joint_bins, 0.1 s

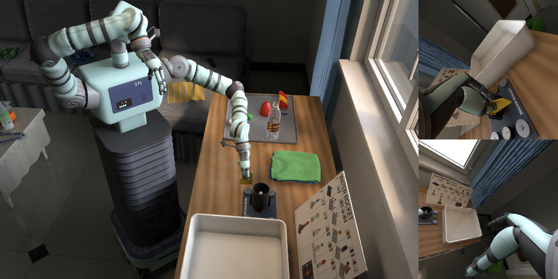R joints 149 48 -90 90 -103 105 -142, 405 -10 643, 0 0 -100, 100 0 0, 81, tips 13 -10 103, 18 89 104, 3 90 105. L joints 30 58 -34 102 62 -60 31, 521 287 146, 11 7 -99, -90 43 -7, 0, tips 11 -32 104, 17 -43 104, 4 -46 105. Torso joints 293. Base. Camera 1364 -400 1242, -66 40 -63, 54 84 -2

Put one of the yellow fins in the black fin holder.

128 128 128 128 128 128 128 255 128 128 128 128 128 128 128 128 128 135 123 124 118 137 133 110 0 128 128 128 128 128 128 128 128 128 128 128 128 128
